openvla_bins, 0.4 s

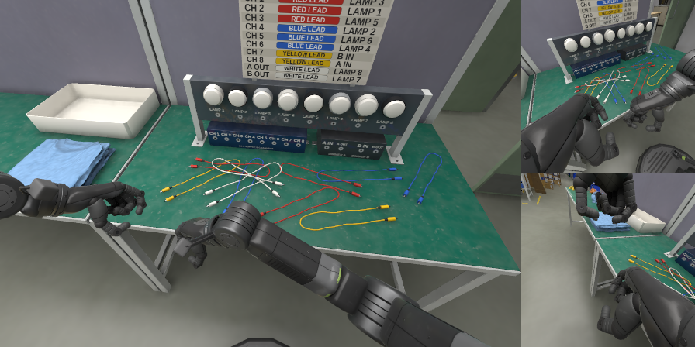R -179 202 591, -30 82 48, -66 -55 52, 13, tips 17 27 106, 18 66 107, 6 43 74, -10 40 66, -21 39 60. L -273 105 526, 46 74 49, -32 65 -69, 13, tips 17 -27 106, 18 -66 108, 6 -43 75, -10 -40 66, -22 -39 60. Base. Head 0 47. Camera 1485, 0 -68 -73

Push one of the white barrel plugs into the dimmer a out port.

128 128 128 129 128 128 33 128 128 128 128 128 128 128 128 128 128 128 128 128 128 128 127 129 128 127 128 128 34 128 128 128 128 128 128 128 128 128 128 128 128 128 128 128 168 136 123 128 128
